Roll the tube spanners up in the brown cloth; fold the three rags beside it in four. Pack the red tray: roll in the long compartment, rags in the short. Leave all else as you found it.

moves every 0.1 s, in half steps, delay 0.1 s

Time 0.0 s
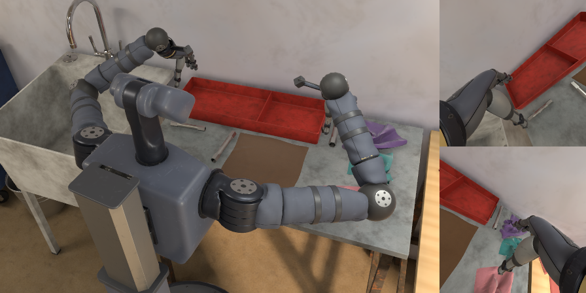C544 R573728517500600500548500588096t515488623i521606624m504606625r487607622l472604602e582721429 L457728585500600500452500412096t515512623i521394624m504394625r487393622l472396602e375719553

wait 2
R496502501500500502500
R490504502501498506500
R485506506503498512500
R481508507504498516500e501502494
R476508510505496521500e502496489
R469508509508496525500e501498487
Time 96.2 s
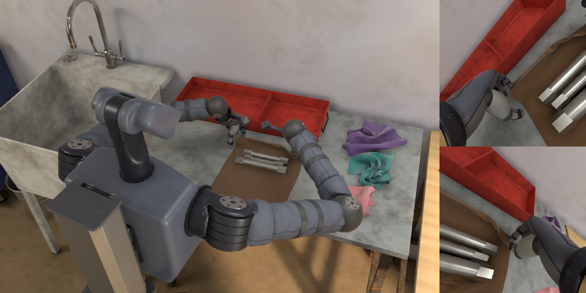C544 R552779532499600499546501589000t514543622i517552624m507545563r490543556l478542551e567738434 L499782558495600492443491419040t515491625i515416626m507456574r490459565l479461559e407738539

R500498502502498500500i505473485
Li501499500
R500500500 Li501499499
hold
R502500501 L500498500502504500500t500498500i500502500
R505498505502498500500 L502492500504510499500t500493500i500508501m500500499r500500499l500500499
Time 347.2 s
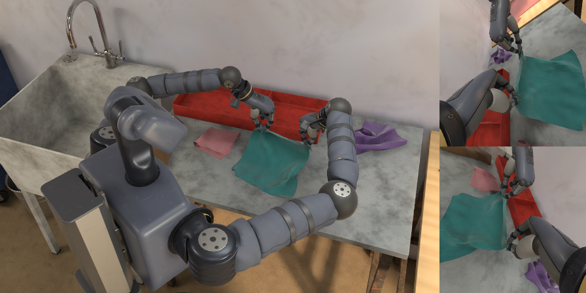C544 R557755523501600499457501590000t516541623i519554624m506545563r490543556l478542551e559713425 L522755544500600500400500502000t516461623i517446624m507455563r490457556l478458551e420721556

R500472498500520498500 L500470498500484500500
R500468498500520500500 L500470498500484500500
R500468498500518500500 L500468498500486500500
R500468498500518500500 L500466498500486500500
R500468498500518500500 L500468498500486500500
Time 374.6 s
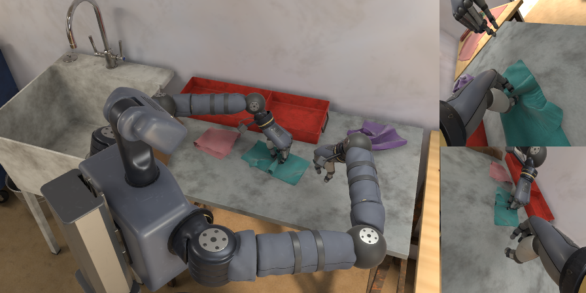C544 R565762492500600499456501590012t515528624i515566625m507544574r490540566l479539560e567716394 L534783531501600500420501560000t516458622i517443623m507455563r490457556l478458551e438735550

L496496499
L498488500t501485494
L500482500
L500480498500502500500
L500480500i502516494
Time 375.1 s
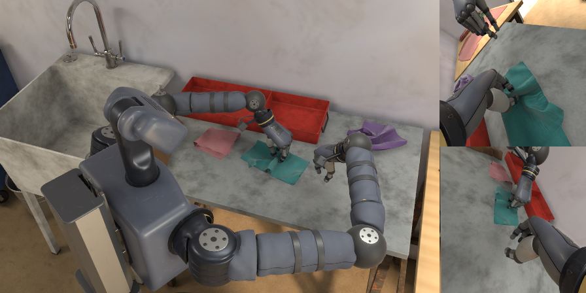C544 R565762492500600498456501590012t515528624i515566625m507544574r490540566l479539560e567716394 L534780531500600500420500561000t516458622i518443624m507455563r490457556l478458551e438733550

L500482500
L498482500499500502500t501484493
L498482500i501517493
L500484500
L500488498
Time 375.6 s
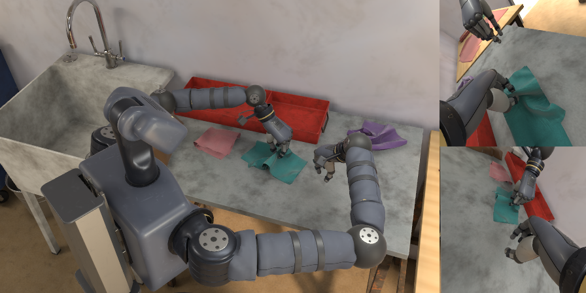C544 R565762492500600498456501590012t515528624i515566625m507544574r490540566l479539560e567716394 L534776531499600500421499561000t517459622i518444624m507455563r490457556l478458551e438731551

Lt501483493
L500498500
hold
Lt501482493
hold
Li502518492
hold
L500492500
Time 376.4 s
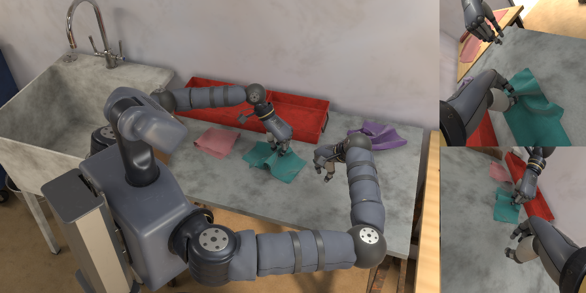C544 R565762492500600498456501590012t515528624i515566625m507544574r490540566l479539560e567716394 L534775531499600500421499561000t515458623i516443624m507455563r490457556l478458551e438731551

L500482498
L498474499500498500500
L498470499500496500500
L498468499501496498500
L497468497501496498500
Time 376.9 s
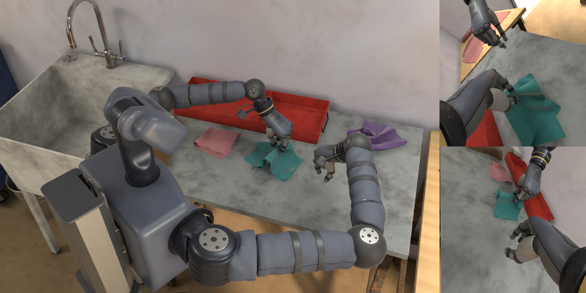C544 R565762492500600498456501590012t515528624i515566625m507544574r490540566l479539560e567716394 L533768530500600500419500559000t515458623i516443624m507455563r490457556l478458551e438728552

L495468495500496500500
L494470493500496500500e495480505
L492472492500494500500
L489472490500494500500
L485474487500494500500
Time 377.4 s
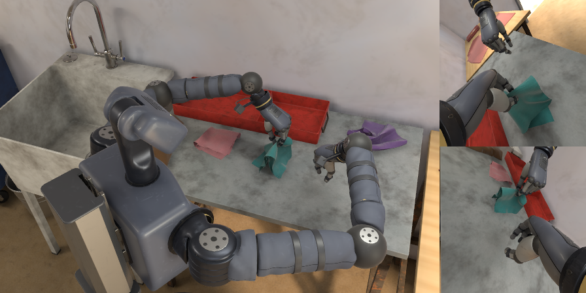C544 R565762492500600498456501590012t515528624i515566625m507544574r490540566l479539560e567716394 L531760529500600500417500555000t515458623i516443624m507455563r490457556l478458551e435724553

L480474486500494500500
L478478485500492500500
L477480481498492500500
L474482479498492500500
L475484481500494500500
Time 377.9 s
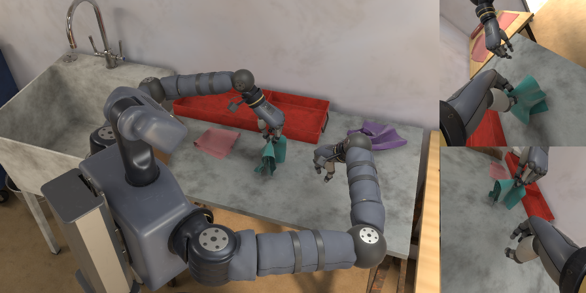C544 R565762492500600498456501590012t515528624i515566625m507544574r490540566l479539560e567716394 L526754524500600500413500550000t515458623i516443624m507455563r490457556l478458551e431722555

L477486483500494500500
L477490483500494502500
L485494489500496502500
L493498496
hold
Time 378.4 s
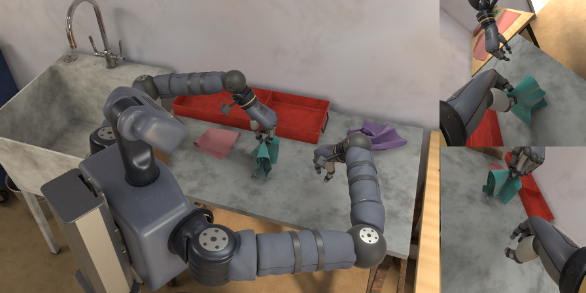C544 R565762492500600498456501590012t515528624i515566625m507544574r490540566l479539560e567716394 L520751521500600500411499545000t515458623i516443624m507455563r490457556l478458551e426720556

hold
hold
hold
hold
hold
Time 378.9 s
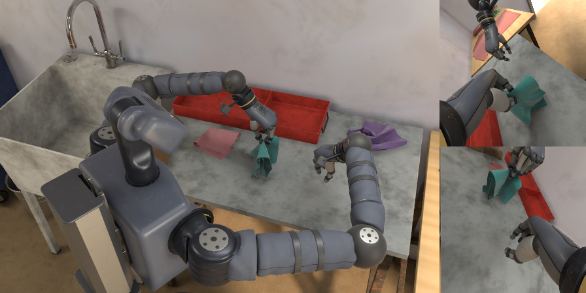C544 R565762492500600498456501590012t515528624i515566625m507544574r490540566l479539560e567716394 L520751520499600500411499545000t515458623i516443624m507455563r490457556l478458551e426720556

hold
hold
hold
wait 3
R501500498 L502500500
B500500502
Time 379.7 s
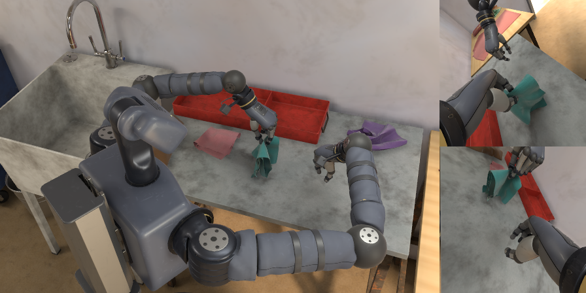C544 R565762492500600498456501590012t515528624i515566625m507544574r490540566l479539560e567716394 L520751520499600500411499545000t515458623i516443624m507455563r490457556l478458551e426720556

R501500496 L503498497 B500500504
R503500495500502500500 L503498497 B500500506
R504500493 L505500497500502498500 B500500508
R506500490500502500500 L507500494 B500500511
R507498486500504500500 L510500491500502500500 B500500513
